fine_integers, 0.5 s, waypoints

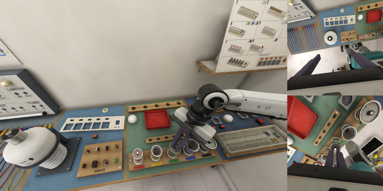R 295 -159 108, -16 24 -96, -84 -54 0, 11. L 267 350 450, 0 0 -100, 0 -100 0, 128. Base. Head -6 43. Camera 152 -8 550, 73 -7 -68, -10 -99 0
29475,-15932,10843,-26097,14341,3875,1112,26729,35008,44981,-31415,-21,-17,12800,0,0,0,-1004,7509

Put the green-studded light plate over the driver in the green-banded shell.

29313,-15727,10580,-26013,14279,3891,2501,26755,35037,44979,-31416,-20,-10,12800,-7,6,4,-999,7509
